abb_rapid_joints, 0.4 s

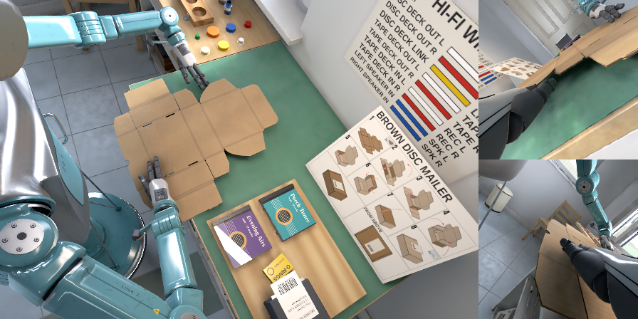R joints 76 58 -116 124 36 -9 14, 332 -102 735, 7 26 -96, 21 94 27, 31, tips 56 104 74, 27 144 97, 5 156 98. L joints 62 28 -34 35 100 -79 -96, 602 261 753, 7 -31 -95, -20 93 -31, 29, tips 55 -104 74, 27 -143 97, 4 -153 102. Torso joints 232. Base. Camera 289 -439 1660, 32 32 -89, 87 -47 14
T_ROB_R: MoveAbsJ [76.3,58.3,-115.8,123.8,35.8,-9.2,13.9], vmax, fine, tool0;
T_ROB_R: g_MoveTo 31.0;
T_ROB_R: Set_thumb [55.9,103.9,74.2];
T_ROB_R: Set_index [26.9,143.7,96.5];
T_ROB_R: Set_middle [4.6,156.2,98.3];
T_ROB_L: MoveAbsJ [62.2,28.4,-33.8,34.5,100.2,-79.3,-95.5], vmax, fine, tool0;
T_ROB_L: g_MoveTo 29.2;
T_ROB_L: Set_thumb [55.2,-104.0,74.0];
T_ROB_L: Set_index [26.9,-143.3,96.6];
T_ROB_L: Set_middle [3.9,-153.2,102.1];
Set_torso [231.8];
Set_base [0.0,0.0,0.0];

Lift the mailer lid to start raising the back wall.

T_ROB_R: MoveAbsJ [77.9,58.4,-116.5,124.8,36.8,-10.8,14.1], vmax, fine, tool0;
T_ROB_R: g_MoveTo 27.5;
T_ROB_R: Set_thumb [56.0,104.4,74.3];
T_ROB_R: Set_index [26.2,143.9,97.2];
T_ROB_R: Set_middle [4.6,149.0,106.8];
T_ROB_L: MoveAbsJ [63.8,24.8,-34.6,33.7,98.5,-78.2,-94.2], vmax, fine, tool0;
T_ROB_L: g_MoveTo 29.5;
T_ROB_L: Set_thumb [55.2,-104.1,74.0];
T_ROB_L: Set_index [26.9,-143.3,96.5];
T_ROB_L: Set_middle [3.9,-153.3,101.9];
Set_base [0.0,-0.1,0.0];
